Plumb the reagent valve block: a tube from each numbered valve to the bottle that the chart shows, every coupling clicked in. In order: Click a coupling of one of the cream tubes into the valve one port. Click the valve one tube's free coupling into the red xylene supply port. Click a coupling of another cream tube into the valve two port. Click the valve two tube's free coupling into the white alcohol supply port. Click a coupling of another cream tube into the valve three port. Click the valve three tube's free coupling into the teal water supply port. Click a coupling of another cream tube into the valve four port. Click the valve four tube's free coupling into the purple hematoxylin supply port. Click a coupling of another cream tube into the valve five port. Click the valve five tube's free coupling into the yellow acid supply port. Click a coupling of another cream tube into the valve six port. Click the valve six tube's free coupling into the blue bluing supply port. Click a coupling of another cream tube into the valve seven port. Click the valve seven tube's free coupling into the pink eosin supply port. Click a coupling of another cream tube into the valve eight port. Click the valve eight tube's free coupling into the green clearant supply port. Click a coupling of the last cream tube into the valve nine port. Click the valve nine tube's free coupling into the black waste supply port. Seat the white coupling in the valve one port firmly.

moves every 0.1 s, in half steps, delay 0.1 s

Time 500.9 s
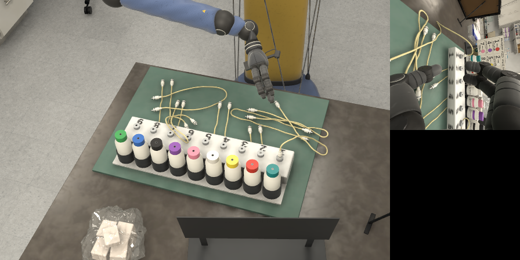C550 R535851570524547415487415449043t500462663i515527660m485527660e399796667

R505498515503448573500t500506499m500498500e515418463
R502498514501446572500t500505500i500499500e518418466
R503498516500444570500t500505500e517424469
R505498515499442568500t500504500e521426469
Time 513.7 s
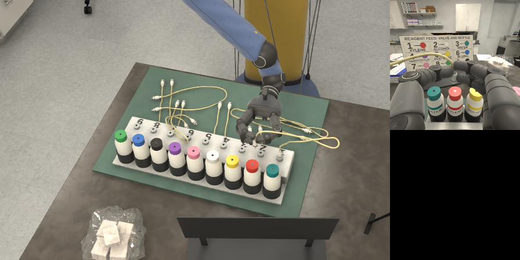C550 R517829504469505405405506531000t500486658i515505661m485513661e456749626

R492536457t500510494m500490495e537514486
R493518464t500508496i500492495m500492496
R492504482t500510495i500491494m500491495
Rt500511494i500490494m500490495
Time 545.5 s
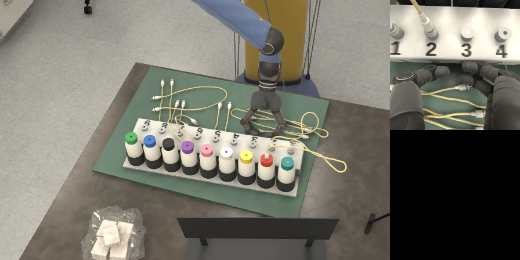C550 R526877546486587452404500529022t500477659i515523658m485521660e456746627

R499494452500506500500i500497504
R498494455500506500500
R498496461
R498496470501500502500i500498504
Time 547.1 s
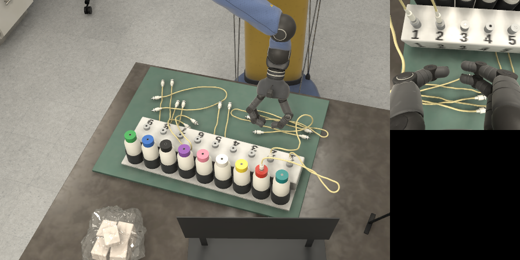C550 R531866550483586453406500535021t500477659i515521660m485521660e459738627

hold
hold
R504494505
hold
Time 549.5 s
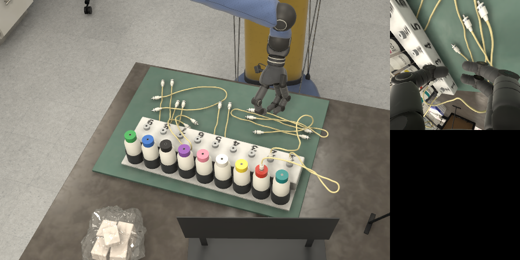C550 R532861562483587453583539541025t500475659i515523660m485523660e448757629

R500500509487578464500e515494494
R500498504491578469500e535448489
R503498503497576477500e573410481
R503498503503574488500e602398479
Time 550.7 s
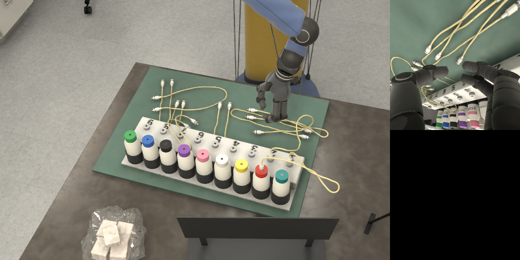C550 R530862562470595498531508405025t500475659i515523660m485523660e481729624

R486500497484564472500
R483500496483544466500
R482500493493514468500
R482504488506486473500
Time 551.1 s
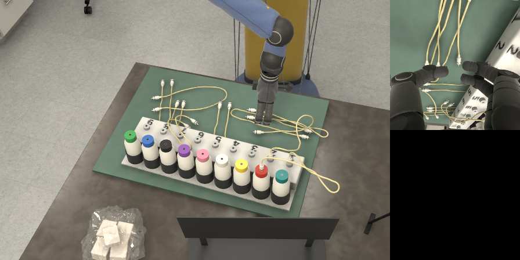C550 R526863561490599496490495401025t500475659i515523660m485523660e459736627

R481510482508482483500
R480516480504490494500
R486512489
hold
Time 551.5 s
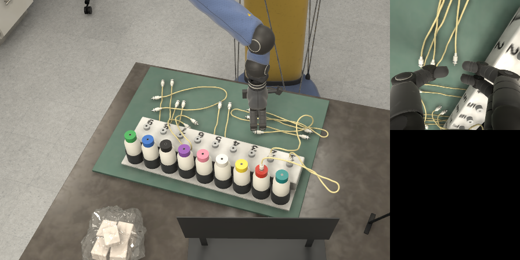C550 R522866557500600500499500400025t500475659i515523660m485523660e451741629

R499496503
hold
hold
hold
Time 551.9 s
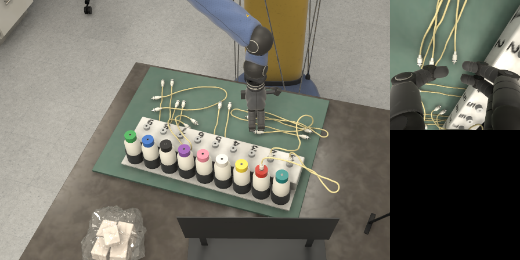C550 R521866557500600500499500400025t500475659i515523660m485523660e450741630

R504498500
R504500500
hold
hold
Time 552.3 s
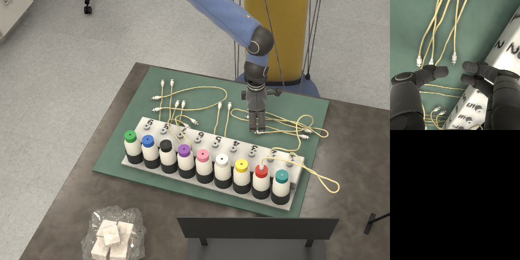C550 R522866557500600500499500400025t500475659i515523660m485523660e450742629

hold
R512508502
R522520501502502499500
R527532501504504500500
R525536502504504500500e535526485
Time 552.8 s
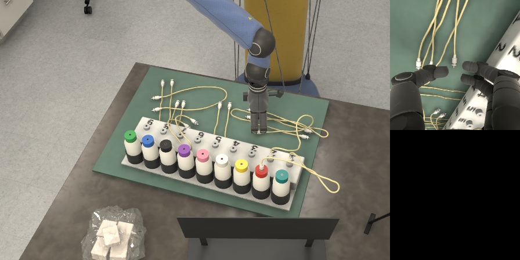C550 R524869557500600501499501400025t500475659i515523660m485523660e452744628

R517536504
R507530501
R503528503500500500500
R503528503
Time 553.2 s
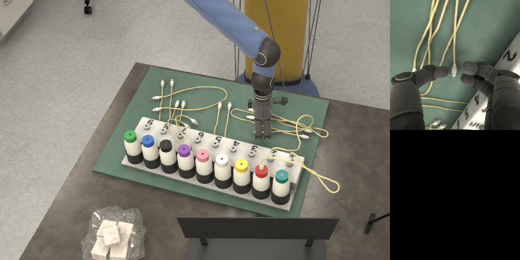C550 R527877557500600503497503400025t500475659i515523660m485523660e457748626

R503522503
R503516503t500505500i500496500m500496500
R501510502t500506500i500495500m500495500
R501508502i500495500
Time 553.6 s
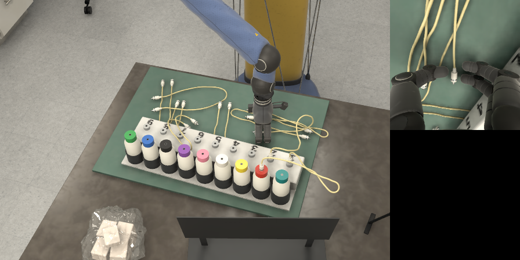C550 R527883557500600503497503400024t500476659i515523660m485522660e458752625

Rt500503500i500495500m500495500
Rt500503500i500495500m500495500
Ri500495500
Rt500503500i500495500m500495500
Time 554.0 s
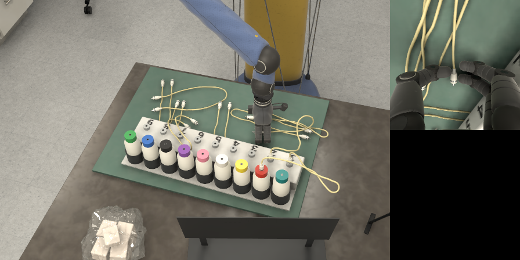C550 R527884557500600503497503400012t500482659i515517660m485517660e458753625

Rt500499500i500495500
Ri500495500m500501500
Ri500495500m500501500
Rt500501499i500499500m500500501
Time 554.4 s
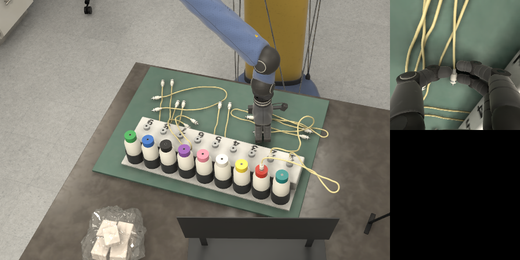C550 R527884557500600503497503400008t500482659i515511660m485514660e458753625

R502498504t500504498i500499499m500497499
Rt500507497i500497498m500495498
R503498503t500509496i500494497m500492497
Rt500508496
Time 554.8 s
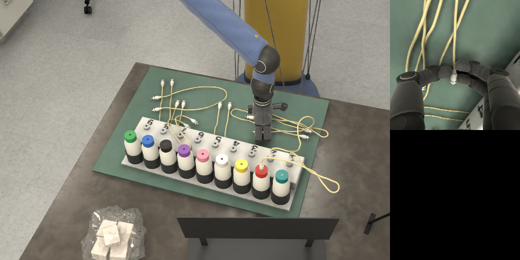C550 R527884557500600503497503400004t500485657i515508659m485514659e458753625

Rt500505498i500497499m500494498
R501496502t500503499i500499500m500496499
R501490502
R501484502m500495499
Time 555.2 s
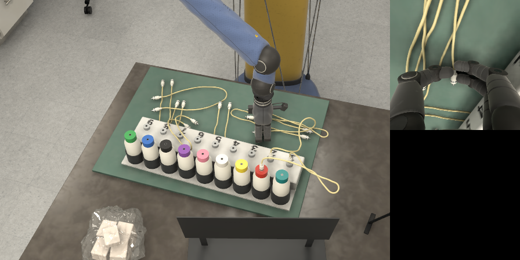C550 R527883557500600503497503400002t500486658i515507659m485514660e457753626

R503476503
R503468503
R503460501e504476500
R503458501
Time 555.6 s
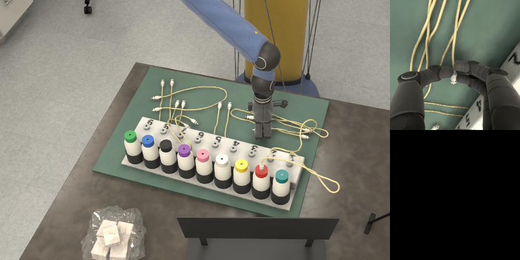C550 R527878557500600503497503400002t500486658i515507659m485513661e457749626

R503472503
hold
hold
hold
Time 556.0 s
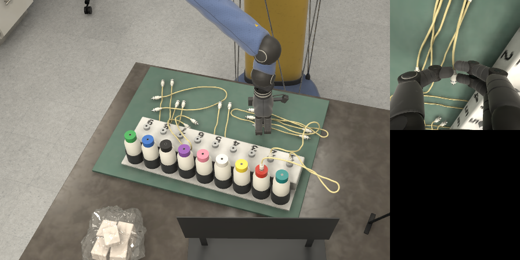C550 R527874557500600503497503400002t500486658i515507659m485513661e456747626

hold
hold
R501494502
hold
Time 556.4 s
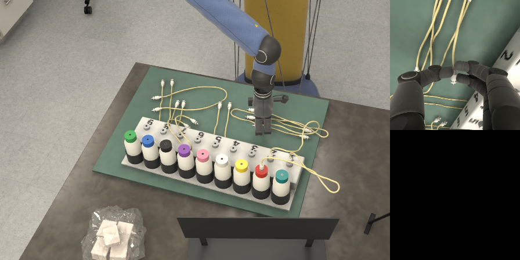C550 R527874557500600503497503400002t500486658i515507659m485513661e457747626

R502496504
hold
hold
hold
R501478502t500506497i500497498m500493497
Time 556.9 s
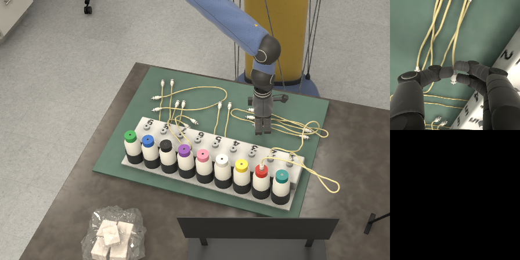C550 R527874557500600503497503400002t500486658i515507659m485513661e456746626

R501456502
R501438502i500496498
R500428500498500501500t500506497e495460509
R498410496489498500500e481446517
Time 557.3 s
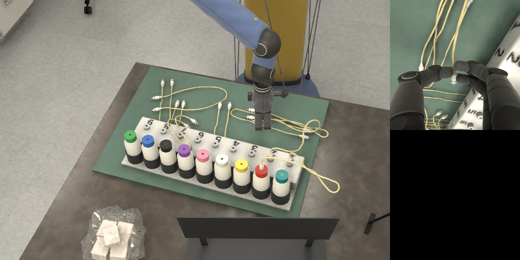C550 R527866557500600503497503400002t500486658i515507659m485513661e455742627

R493402494478496501500e463446525
R487408490471494498500e438450538
R481422486463492494500e427462543
R478436484460492493500t500508496i500496498m500492496
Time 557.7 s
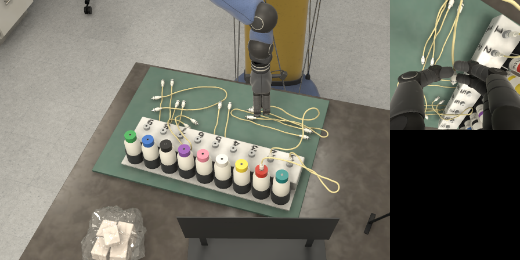C550 R524844554502599484500484401001t500486658i515506659m485513661e441727636

R476446480461494491500t500507496
R474452474461494486500t500508496i500495498m500491496
R470458472461496484500t500510495i500494497m500490495
R465468469463506479500t500511494i500493496m500489495e408534555
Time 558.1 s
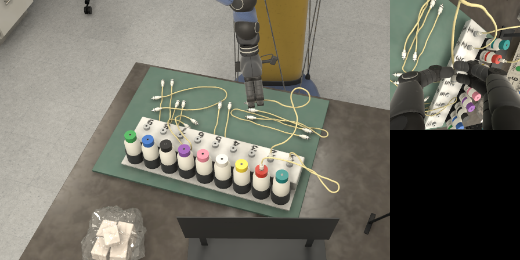C550 R520834549509591459503459409001t500486658i515506659m485513661e427726645

R465474469467514473500t500512493i500492495m500487494
R468480470471522469500t500514492i500491495m500486493
R469486470476528465500
R472490471479530461500m500486493e442566538
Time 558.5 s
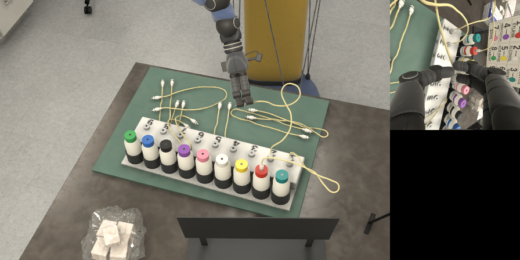C550 R512828541519576437485439422000t500487659i515505659m485513661e410734655

R471494469479530461500t500514491e450568535
R474496470479530461500i500491495e457568532
R474500470478530459500e464574527
R474502470478528459500e467578525
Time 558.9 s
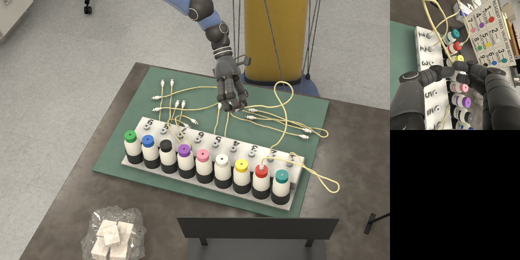C550 R505826533521557421447439441000t500487659i515504659m485513661e398750664

R474506470476528460500e475578522
R476508469474528461500e482578514
R480510469475526463500e492576508
R481510471473526464500e504576498
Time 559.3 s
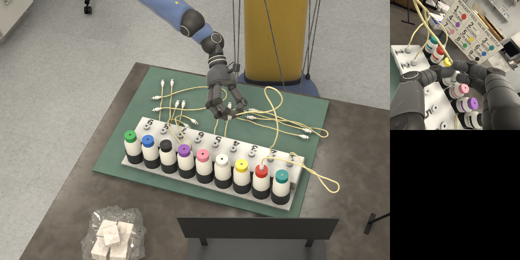C550 R500826526518540410423449462000t500487659i515504659m485513661e395761666

R483510470471526464500e512576493
R485516470471524464500e523580483
R486516469471524464500e536578473
R485520470472522462500e542576471
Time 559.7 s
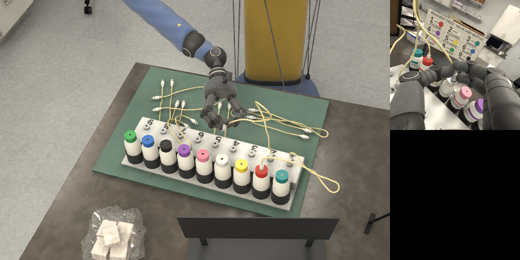C550 R496828519508519402406468486000t500487659i515504659m485513661e397776665

R488520468473518464500
R490520463478514470500e548586475
R492522458483510477500e547590482
R495518459488506488500e539578490
